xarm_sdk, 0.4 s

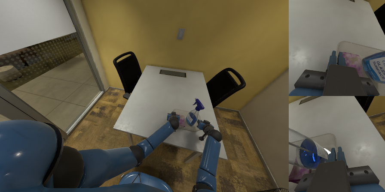R 643 -323 77, 80 7 -60, 1 -100 -10, 9. L 659 -98 78, 80 -6 -60, 0 -100 9, 9. Camera 110 20 813, 68 19 -71, 26 -96 0
right.set_servo_cartesian([643.0, -322.5, 77.0, -171.0, -52.5, -6.5])
right.set_gripper_position(82)
left.set_servo_cartesian([659.4, -97.6, 78.0, 171.2, -53.0, 6.8])
left.set_gripper_position(79)

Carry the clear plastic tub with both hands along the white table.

right.set_servo_cartesian([642.0, -322.8, 55.5, -171.9, -52.6, -6.3])
right.set_gripper_position(272)
left.set_servo_cartesian([658.8, -95.9, 55.3, 171.9, -53.0, 6.6])
left.set_gripper_position(269)
